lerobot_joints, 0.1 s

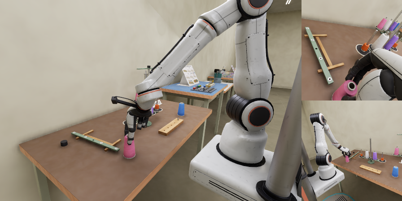R joints -42 5 134 -72 49 119, 479 210 98, 11 13 -98, 77 -64 0, 36, tips 21 36 177, 34 93 178, 9 94 177, -14 57 86, -30 57 77. Torso joints 438. Base. Camera -11 640 458, 62 -73 -27, -76 -65 3
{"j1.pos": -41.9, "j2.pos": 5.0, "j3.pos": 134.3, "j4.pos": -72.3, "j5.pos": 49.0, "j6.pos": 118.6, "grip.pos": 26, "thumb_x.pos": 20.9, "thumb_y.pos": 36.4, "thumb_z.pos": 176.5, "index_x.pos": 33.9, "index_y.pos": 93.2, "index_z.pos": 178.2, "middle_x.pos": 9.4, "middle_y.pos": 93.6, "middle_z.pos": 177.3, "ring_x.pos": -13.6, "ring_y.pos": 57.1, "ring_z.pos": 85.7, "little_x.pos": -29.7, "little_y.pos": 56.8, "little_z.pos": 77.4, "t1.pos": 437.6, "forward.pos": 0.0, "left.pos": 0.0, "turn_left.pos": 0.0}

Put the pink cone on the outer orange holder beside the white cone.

{"j1.pos": -41.8, "j2.pos": 5.0, "j3.pos": 134.2, "j4.pos": -72.2, "j5.pos": 49.1, "j6.pos": 118.4, "grip.pos": 15, "thumb_x.pos": 22.5, "thumb_y.pos": 51.8, "thumb_z.pos": 173.5, "index_x.pos": 32.8, "index_y.pos": 83.8, "index_z.pos": 176.1, "middle_x.pos": 9.1, "middle_y.pos": 88.1, "middle_z.pos": 175.5, "ring_x.pos": -14.2, "ring_y.pos": 58.2, "ring_z.pos": 81.7, "little_x.pos": -29.8, "little_y.pos": 57.9, "little_z.pos": 74.3, "t1.pos": 437.6, "forward.pos": 0.1, "left.pos": 0.1, "turn_left.pos": 0.0}
